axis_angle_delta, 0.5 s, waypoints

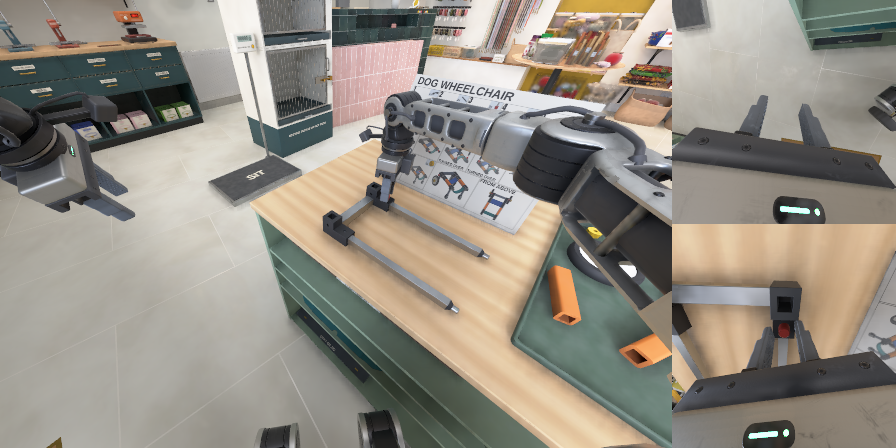R 603 -205 46, 0 0 -100, 82 -57 0, 30. L 467 310 173, 39 0 -92, -83 -42 -35, 44. Base. Head -7 43. Camera 122 -10 407, 72 -9 -69, -12 -99 0

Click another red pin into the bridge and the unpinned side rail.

right position: -1.4 -1.9 5.1; rotation: 0.24 -0.04 0.97 4.7
left position: 0.0 0.0 0.0
base: 0.0 0.0 0.0
